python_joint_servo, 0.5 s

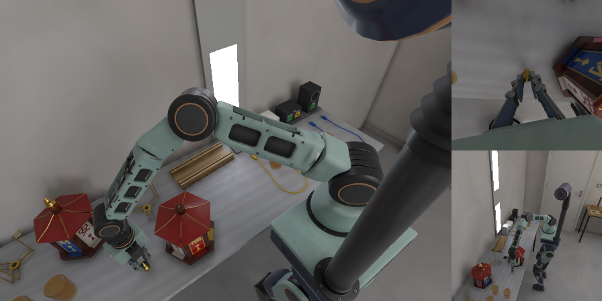R joints -44 62 25 82 -33 43 63, 311 499 68, 0 0 -100, 32 -95 0, 17. Torso joints 431. Base. Camera -113 389 873, 61 -34 -71, -54 -84 -7
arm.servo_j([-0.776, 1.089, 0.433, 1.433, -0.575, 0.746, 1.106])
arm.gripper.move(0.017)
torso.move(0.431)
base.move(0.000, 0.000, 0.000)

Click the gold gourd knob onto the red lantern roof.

arm.servo_j([-0.705, 0.877, 0.524, 1.496, -0.507, 0.906, 1.064])
arm.gripper.move(0.000)
